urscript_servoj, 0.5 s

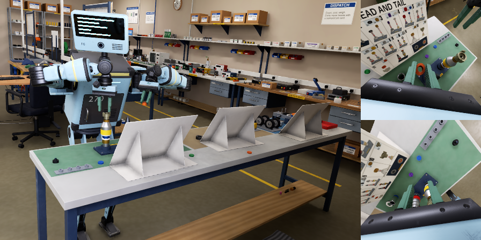R joints 125 34 -84 96 -79 101 100, 502 -157 1090, 1 0 -100, -59 -80 -1, 36. L joints 113 50 -70 130 -101 69 35, 458 95 1109, 45 -51 -73, -74 -67 0, 23. Torso joints 434. Base. Camera 1871 -722 1438, -77 59 -25, 59 81 9
servoj([2.1822, 0.5937, -1.4591, 1.6738, -1.3819, 1.7679, 1.7453]) # right
rq_move(171) # right
servoj([1.9761, 0.8714, -1.2305, 2.2696, -1.7688, 1.2012, 0.6176]) # left
rq_move(202) # left
set_torso([0.434])
set_base([0.000, 0.000, 0.0000])

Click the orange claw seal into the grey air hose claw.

servoj([2.1839, 0.5941, -1.4579, 1.6739, -1.3812, 1.7685, 1.7455]) # right
servoj([1.9878, 0.5634, -1.2947, 2.2285, -1.7904, 1.1550, 0.5946]) # left
rq_move(255) # left
